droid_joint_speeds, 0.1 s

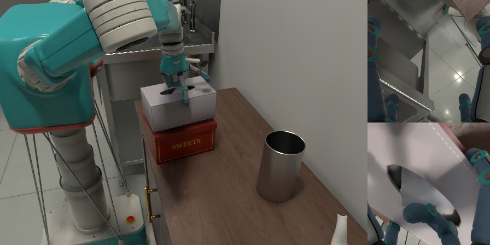R joints 121 76 -105 128 -73 70 63, 376 -239 201, 11 1 -99, -99 -11 -11, 66, tips 0 -97 106, 60 0 125, 0 -17 79, -64 0 124. L joints 90 62 -56 123 -70 101 -7, 352 192 247, 0 0 -100, 0 -100 0, 126, tips 0 73 123, 73 0 123, 0 -73 123, -73 0 123. Torso joints 393. Camera 192 -976 613, 22 80 -56, 96 -26 0

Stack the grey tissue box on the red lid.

[0.00, 0.00, 0.00, 0.00, 0.00, 0.00, 0.00, 0.48, 0.000, 0.000, 0.000, 0.000, 0.000, 0.000, 0.000, 0.000, 0.000, 0.000, 0.000, 0.000, 0.00, 0.00, 0.00, 0.00, 0.00, 0.00, 0.00, 0.00, 0.000, 0.000, 0.000, 0.000, 0.000, 0.000, 0.000, 0.000, 0.000, 0.000, 0.000, 0.000, 0.000]
